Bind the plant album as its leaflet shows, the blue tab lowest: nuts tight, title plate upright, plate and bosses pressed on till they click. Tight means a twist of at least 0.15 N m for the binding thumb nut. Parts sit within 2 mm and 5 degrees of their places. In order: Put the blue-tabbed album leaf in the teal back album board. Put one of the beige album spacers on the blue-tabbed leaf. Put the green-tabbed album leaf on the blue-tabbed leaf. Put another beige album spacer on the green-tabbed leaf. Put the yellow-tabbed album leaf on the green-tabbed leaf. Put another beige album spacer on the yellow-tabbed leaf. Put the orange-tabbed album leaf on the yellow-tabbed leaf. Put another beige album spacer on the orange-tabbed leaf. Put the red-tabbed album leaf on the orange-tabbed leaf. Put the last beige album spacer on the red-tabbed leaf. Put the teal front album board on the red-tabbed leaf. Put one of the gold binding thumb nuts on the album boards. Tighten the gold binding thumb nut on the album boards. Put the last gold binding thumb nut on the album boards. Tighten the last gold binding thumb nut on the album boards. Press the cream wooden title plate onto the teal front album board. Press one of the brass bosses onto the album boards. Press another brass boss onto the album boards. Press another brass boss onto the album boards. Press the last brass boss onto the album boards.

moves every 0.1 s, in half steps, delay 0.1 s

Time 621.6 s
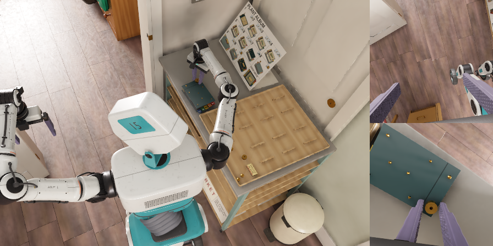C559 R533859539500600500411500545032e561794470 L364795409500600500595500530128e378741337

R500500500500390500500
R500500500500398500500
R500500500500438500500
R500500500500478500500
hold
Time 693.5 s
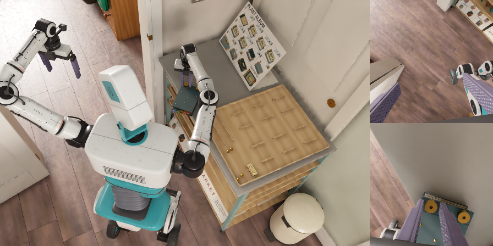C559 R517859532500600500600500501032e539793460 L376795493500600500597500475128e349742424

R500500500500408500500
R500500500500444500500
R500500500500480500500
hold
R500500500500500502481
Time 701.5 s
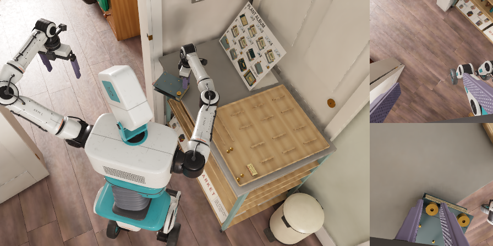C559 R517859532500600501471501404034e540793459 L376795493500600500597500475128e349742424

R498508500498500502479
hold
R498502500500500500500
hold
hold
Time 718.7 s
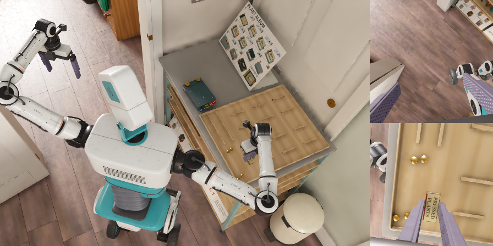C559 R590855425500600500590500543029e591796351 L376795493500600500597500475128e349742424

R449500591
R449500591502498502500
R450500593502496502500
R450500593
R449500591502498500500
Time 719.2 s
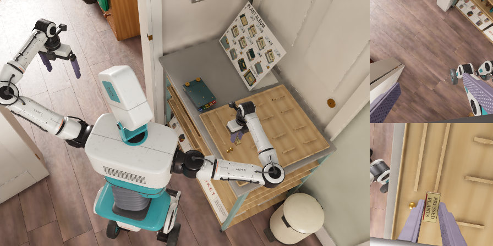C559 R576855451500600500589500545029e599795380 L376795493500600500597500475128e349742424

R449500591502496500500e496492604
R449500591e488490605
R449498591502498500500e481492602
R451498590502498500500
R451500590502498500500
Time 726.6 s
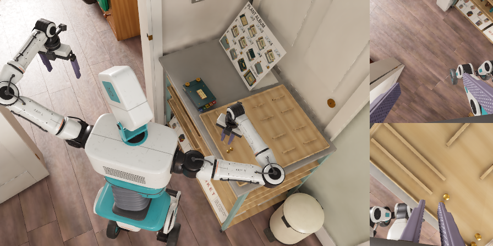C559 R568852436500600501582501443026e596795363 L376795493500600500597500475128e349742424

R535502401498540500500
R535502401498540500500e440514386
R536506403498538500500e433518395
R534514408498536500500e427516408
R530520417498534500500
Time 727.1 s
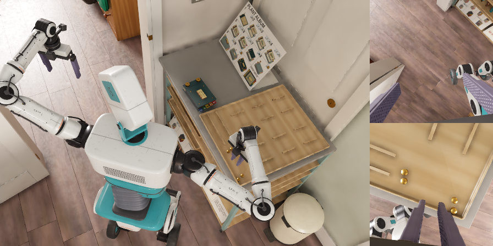C559 R578853409499600501555501417026e579799332 L376795493500600500597500475128e350742424

R520524444498524498500
R511526468498512498500
R506516487
hold
hold
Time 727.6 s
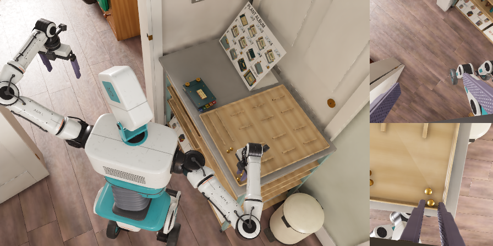C559 R582858398500600500542500409026e570799324 L376795493500600500597500475128e350742424

hold
hold
R498516502
R497530505
R497534505
R498530502e500504502
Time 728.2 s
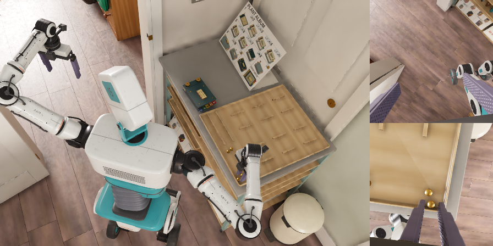C559 R582863399500600500542500409026e571799324 L376795493500600500597500475128e350742424

R500524500
R502518500
R500510500
R500504500
hold
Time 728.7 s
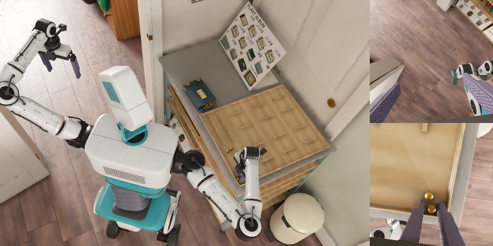C559 R582868399500600500542500409026e570799324 L376795493500600500597500475128e350742424

hold
R500500500500502500474
hold
R500500500500500500500
hold
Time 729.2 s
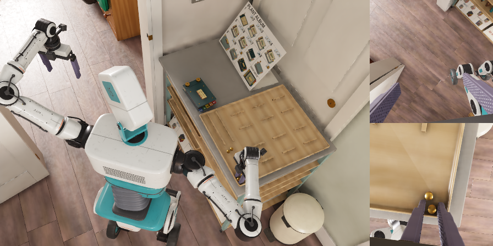C559 R582868399500600500542500409015e570799324 L376795493500600500597500475128e350742424

hold
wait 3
R500480500
R499458504
R490444528500502500500
R481444558500504500500e559502556
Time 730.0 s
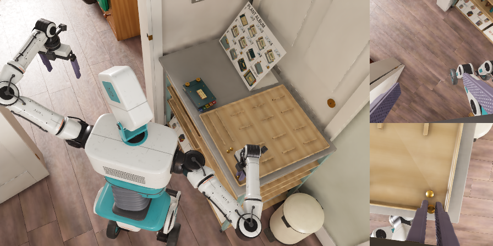C559 R581860401500600501541500409015e573799326 L376795493500600500597500474128e350742424

R474462581500504500500e578498585
R470484596500506500500
R467496600500506502500
R467498602500506502500
R469500600502506500500
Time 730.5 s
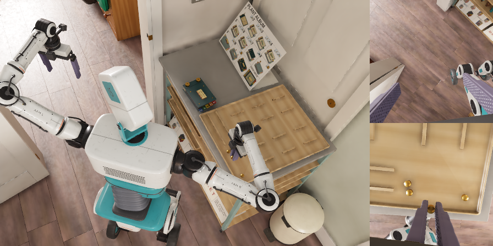C559 R572855426500600499536500407015e593796355 L376795493500600500597500474128e350742424

R469500600502506500500
R467500600502506500500e522490618
R467500602502506500500e510488618
R467500600502508500500e501490613
R467500600502508500500e493492610
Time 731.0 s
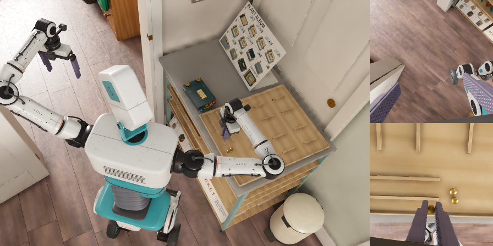C559 R563855454500600499530499405015e599794388 L376795493500600500597500475128e349742424

R469500600502506500500e486494603
R469500600502506500500e477492601
R469500600502506500500
R469498602502506500500
R467498602502506500500
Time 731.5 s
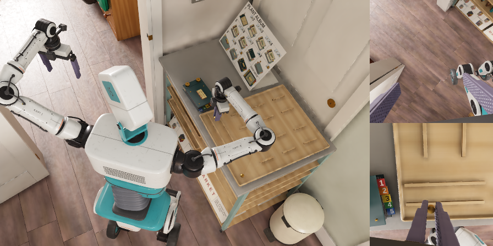C559 R554855482500600499524499403015e591792417 L376795493500600500597500474128e349742424

R467500600504506499500
R469500600504506499500
R471500602502506500500
R469500602502506500500
R469500602504506499500
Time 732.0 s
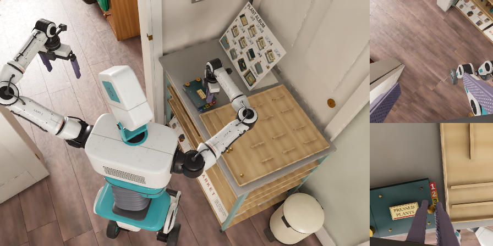C559 R545855509500600499518499402015e574792441 L376795493500600500597500475128e349742424

R473500599504506499500
R476500591502506500500
R480500570
R489500546504502497500
R498498525
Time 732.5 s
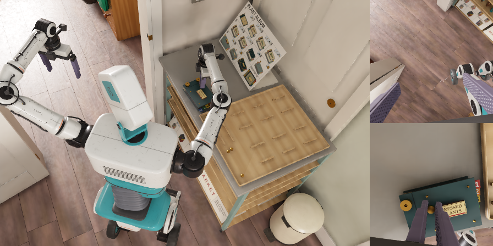C559 R538855530500600499513499401015e549792456 L376795493500600500597500475128e349742424

hold
hold
hold
R514500500
R527500502
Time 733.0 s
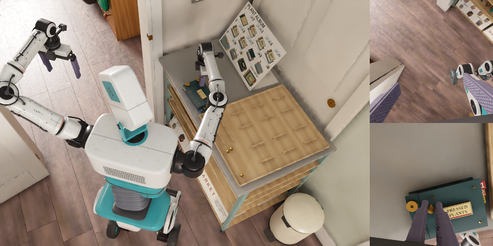C559 R539854531500600500513500401015e548791457 L376795493500600500597500475128e349742424

R527504502
R516508502
R510512500
R504512499
R500514500
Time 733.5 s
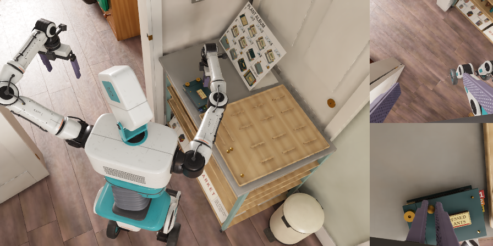C559 R544857532500600500513500401015e549793457 L376795493500600500597500475128e349742424

R500514500
hold
R500504500
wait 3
R500502498
R500502500
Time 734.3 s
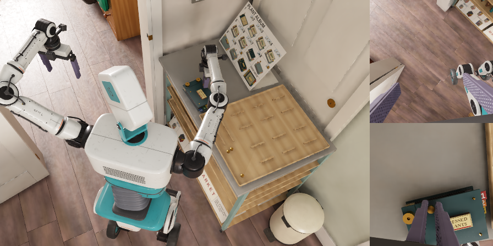C559 R544858532500600501513500401015e549793456 L376795493500600500597500475128e349742424

R498502502
hold
R500502500
R502502500
R504502501
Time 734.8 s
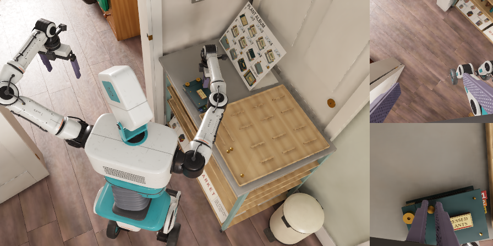C559 R543858532500600500513500401015e549793457 L376795493500600500597500475128e349742424

R502502500
R498502498
R500502498
R502502500
hold
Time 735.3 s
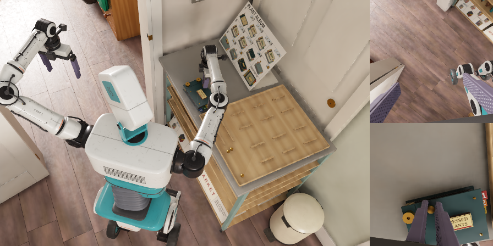C559 R543859532500600500513500401015e549794456 L376795493500600500597500475128e349742424

hold
hold
R500506500
R500512500
R500514500
R500518500
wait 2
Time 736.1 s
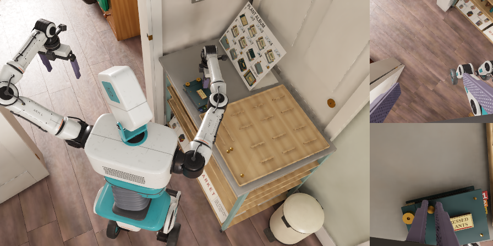C559 R543859532500600501513501401015e549794457 L376795493500600500597500475128e349742424

R502516500
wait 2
R502504500
R502494500
R502492500
hold
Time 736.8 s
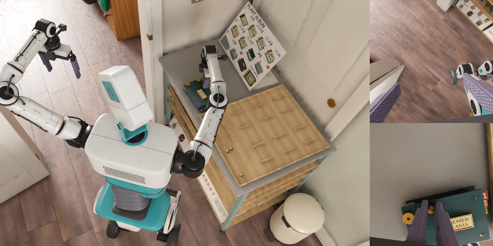C559 R544859532500600500513500401015e549794457 L376795493500600500597500475128e349742424

hold
hold
R498500500
R498502500500500500510
hold
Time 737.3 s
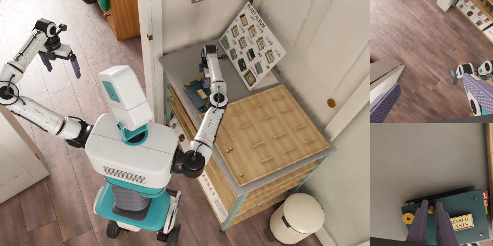C559 R544859532500600500513500401015e549794457 L376795493500600500597500475128e349742424

hold
hold
hold
hold
R500482500
R501466496
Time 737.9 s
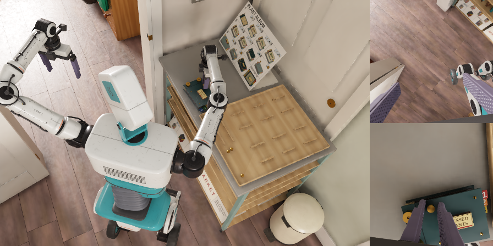C559 R543857532500600500513500401025e549793457 L376795493500600500597500475128e349742424

R508468472500496502500
R516480449500494502500
R522486432500492500500
R524494417498490500500
R526498405498488500500
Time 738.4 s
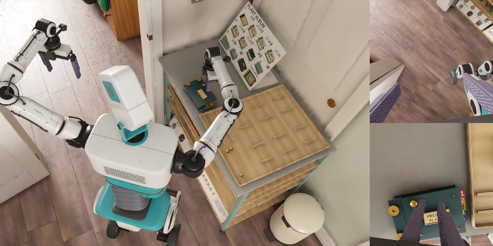C559 R548851518500600501519501402025e569791445 L376795493500600500597500474128e349742424

R527502401498488500500
R529502398498488500500
R529502398498488502500
R527502399496486503500
R527502399496486501500e546500418
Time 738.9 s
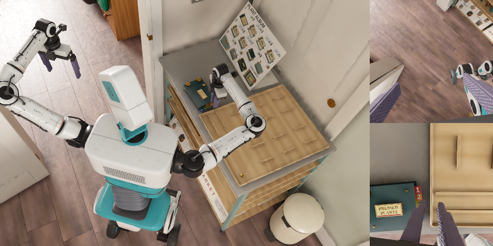C559 R555852490500600502531501405025e588792422 L376795493500600500597500475128e349742424

R527502401498488500500e540498415
R529502400498488500500e535502410
R529502398496486501500e530506404
R527500401498488500500
R527502401498488500500
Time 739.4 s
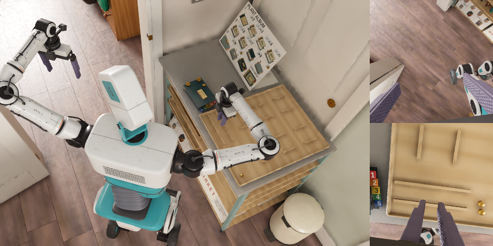C559 R563852463500600502542501409025e598793396 L376795493500600500597500475128e349742424

R529506398496486501500
R528510403498488500500
R526516409498488500500
R522522422498490500500
R514524447498494500500
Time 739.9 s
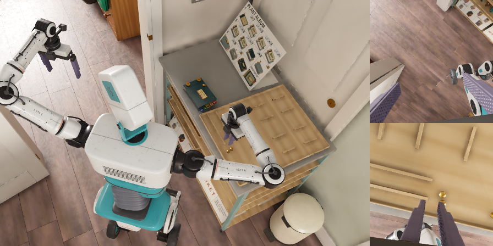C559 R570855438500600501552501415025e597795368 L376795493500600500597500475128e349742424

R506522473
R502514490498498500500
hold
hold
hold
R500514502
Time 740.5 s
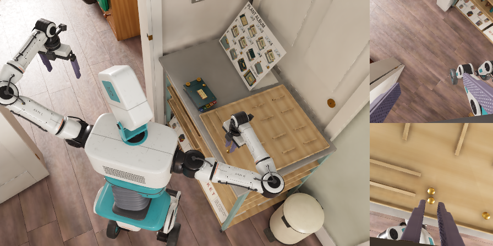C559 R571858434500600500554500416025e596795364 L376795493500600500597500475128e349742424

R500530502
R500534500
R500530500
R500526500
R500518500
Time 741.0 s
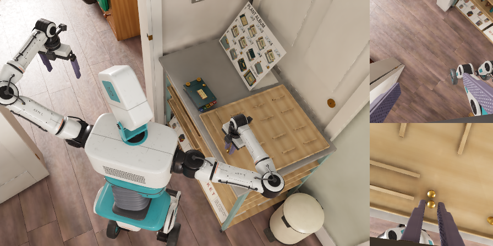C559 R571866435500600500553500416025e596795364 L376795493500600500597500475128e349742424

R500510500
R500504500
hold
R500500500500500500475
hold
hold
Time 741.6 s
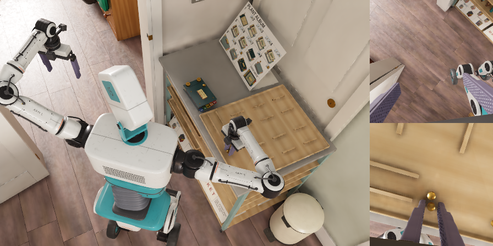C559 R571868435500600500553500415024e596795364 L376795493500600500597500475128e349742424

hold
hold
hold
R500482500
R499462504
R492446526
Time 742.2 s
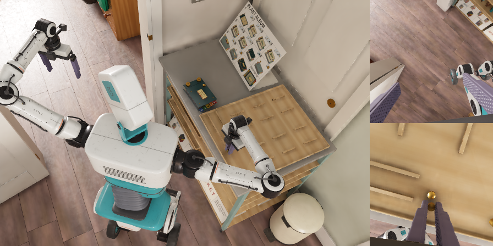C559 R571864435500600500553500415015e596795364 L376795493500600500597500475128e349742424

R486440551500502500500
R479458574
R474482591e510490608 Le500500498
R470496598
R473498599502502500500
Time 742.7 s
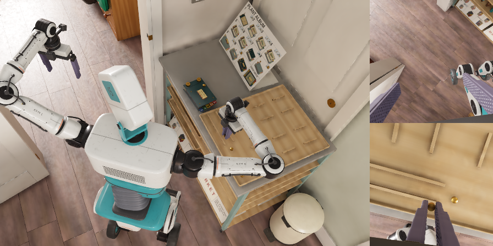C559 R565854456500600500553500415015e599793389 L376795493500600500597500475128e349742424

R471502600
R471502600502502500500
R471500600
R473500599
R473500599502502500500
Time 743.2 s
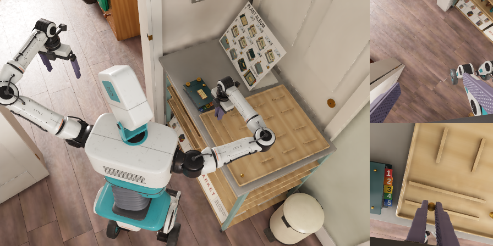C559 R557854483500600499551499414015e591793417 L376795493500600500597500475128e349742424

R473500599e452494584
R474500595e449492577
R477500587e448494569
R482502566
R489502544
